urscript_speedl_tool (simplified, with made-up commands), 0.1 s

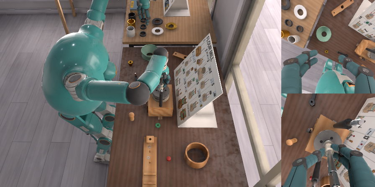R 76 1033 868, 4 100 4, 88 -5 48, 11, tips 0 -14 144, 12 15 146, -12 14 146. L -7 876 1251, 0 100 -1, 40 -1 -92, 54, tips 0 36 145, 12 -35 146, -12 -35 147. Base. Camera 1221, -3 79 62, 100 3 0

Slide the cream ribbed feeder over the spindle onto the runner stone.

right: speedl(in_tool([0.000, 0.001, -0.010, 0.00, 0.00, 0.00]), a=5)
right: rq_move(255)
right: set_thumb([0.000, -0.174, 0.082])
right: set_index([0.000, 0.158, 0.062])
right: set_middle([0.000, 0.145, 0.060])
left: speedl(in_tool([0.000, 0.000, 0.000, 0.00, 0.00, 0.00]), a=5)
left: rq_move(145)
left: set_thumb([0.000, 0.000, 0.000])
left: set_index([0.000, 0.000, 0.000])
left: set_middle([0.000, 0.000, 0.000])
set_base([0.000, 0.000, 0.00])
